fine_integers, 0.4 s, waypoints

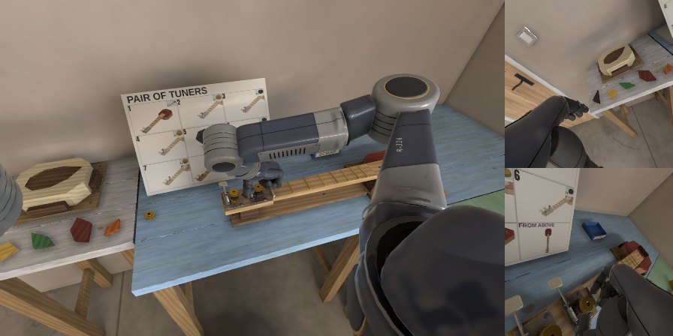R 445 -278 903, 0 0 -100, 23 -97 0, 21, tips 17 22 106, 17 72 108, 6 43 74, -10 40 66, -21 39 60. L 424 389 1067, 0 0 -100, -100 0 0, 96, tips 15 12 123, 21 -106 124, 4 -106 125, -13 -107 122, -28 -104 102. Base. Camera 104 -44 1368, 62 -39 -69, -53 -85 0
44538,-27838,90338,31200,3584,-14,2069,1680,2187,10617,1679,7169,10768,625,4342,7397,-1001,4008,6615,-2137,3933,5959,42404,38854,106683,22211,-22205,-45,9600,1508,1204,12307,2108,-10568,12423,401,-10622,12529,-1252,-10688,12155,-2813,-10439,10221,0,0,0

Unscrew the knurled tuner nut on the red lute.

44543,-27745,89854,31214,3598,-7,2093,1664,2129,10614,1679,7184,10774,626,4335,7441,-1009,3986,6599,-2109,3889,5942,42415,38857,106772,22209,-22207,-25,9600,1508,1204,12307,2108,-10568,12423,401,-10622,12529,-1252,-10688,12155,-2813,-10439,10221,4,-3,0
